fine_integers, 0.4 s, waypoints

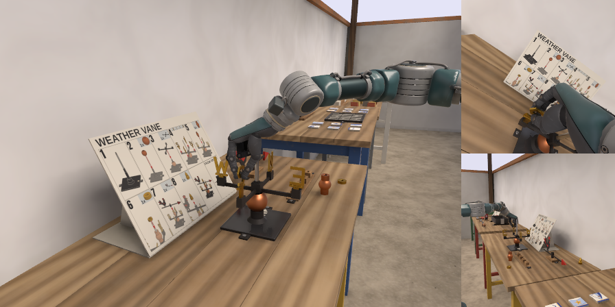R 613 250 178, 6 14 -99, 93 34 11, 0, tips 16 38 124, 24 52 126, 6 53 126, -10 43 56, -22 42 51. Base. Camera 121 753 429, 69 -66 -28, -70 -72 -2
61309,25035,17785,-17731,-25505,-2312,0,1572,3808,12363,2426,5234,12565,606,5290,12556,-991,4267,5589,-2172,4164,5110,0,0,0

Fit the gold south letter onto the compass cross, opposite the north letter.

61380,25126,16093,-17732,-25505,-2307,0,1761,5036,11948,2209,4457,12266,574,4587,12170,-1004,4294,5570,-2107,4084,5159,106,-19,2
